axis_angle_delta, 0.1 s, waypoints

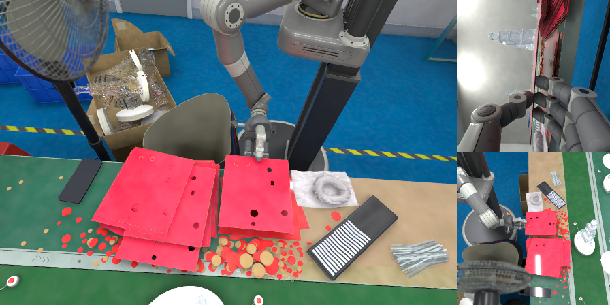R 135 468 792, -18 98 0, 0 0 -100, 0, tips 0 -11 175, 30 9 177, 0 9 178, -30 9 178. Camera 148 969 1450, 10 -60 -80, -97 -25 6

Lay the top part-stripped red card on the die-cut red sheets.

position: -1.0 0.1 -3.4; rotation: 0.64 0.57 0.51 0.1; thumb: 0.0 1.2 -0.5; index: 0.0 -0.6 -0.3; middle: 0.0 -0.7 -0.2; ring: 0.0 -0.6 -0.3
